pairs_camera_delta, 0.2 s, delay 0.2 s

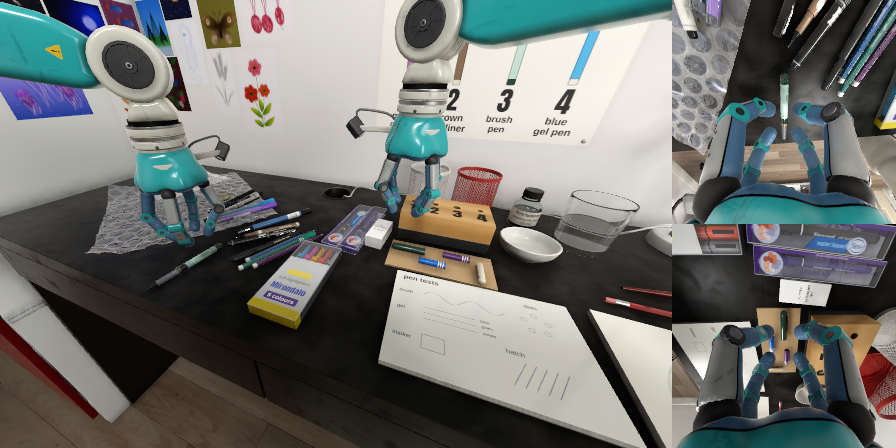R 109 -33 376, 0 87 50, 92 -20 34, 34, tips 0 -24 123, 24 0 123, 0 24 123, -24 0 123. L -225 12 375, 0 87 49, 96 -14 25, 30, tips 0 22 123, 22 0 123, 0 -22 123, -22 0 123. Camera 252, 0 -87 -50

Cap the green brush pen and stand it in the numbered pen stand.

R: position x=+0 y=+28 z=+15 grip=-1 thumb thumb_x=+0 thumb_y=+0 thumb_z=+0 index index_x=-1 index_y=+0 index_z=+0 middle middle_x=+0 middle_y=-1 middle_z=+0 ring ring_x=+1 ring_y=+0 ring_z=+0 | L: position x=+0 y=+0 z=+0 grip=+1 thumb thumb_x=+0 thumb_y=+0 thumb_z=+0 index index_x=+1 index_y=+0 index_z=+0 middle middle_x=+0 middle_y=+0 middle_z=+0 ring ring_x=-1 ring_y=+0 ring_z=+0
